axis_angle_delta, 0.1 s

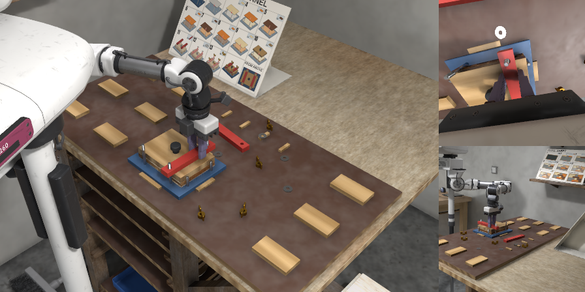R 591 -208 955, -1 0 -100, -40 -92 0, 26. Base. Camera -378 -644 1837, 72 28 -63, 36 -93 0

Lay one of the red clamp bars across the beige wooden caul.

position: 0.0 0.0 -0.1; rotation: -0.09 0.99 0.07 0.3; gripper: 4.1
